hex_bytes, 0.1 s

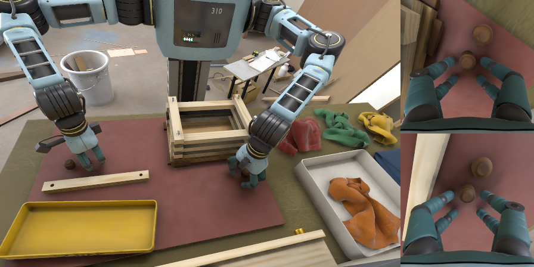R -267 519 314, 0 100 0, -65 0 76, 41, tips 18 -29 131, 19 28 131, -19 25 130, -19 -25 130. L 196 519 285, 0 100 0, 63 0 -77, 40, tips 19 29 131, 19 -28 131, -19 -25 130, -19 25 130. Base. Camera 551, 9 76 65, 99 -12 0

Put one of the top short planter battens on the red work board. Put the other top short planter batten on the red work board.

8048027FF800800800A4C800800800800800800800800800800800800800800800800800800A49800800800800800800800800800800800800800800800
